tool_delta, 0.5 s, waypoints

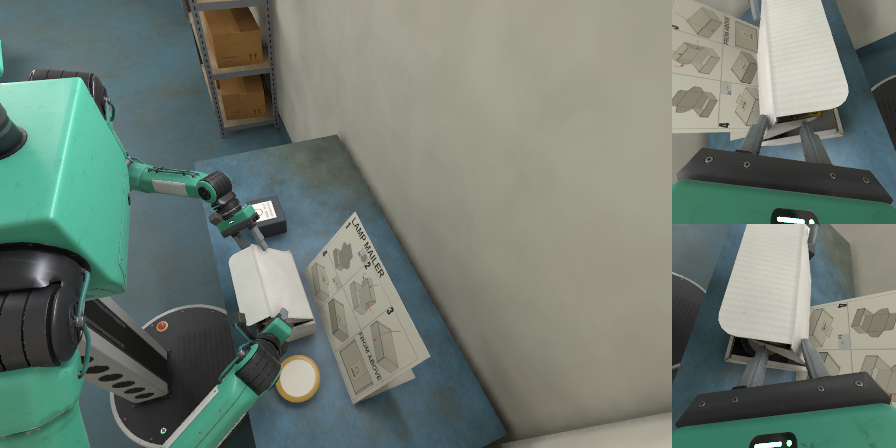R -85 881 330, 7 68 73, 64 -59 49, 47. L -163 881 540, 53 68 -51, -80 60 -4, 47. Base. Camera 1039, 6 81 59, 100 -8 0

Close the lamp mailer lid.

R506477490555519515543 L507522491445519484540 B500500500
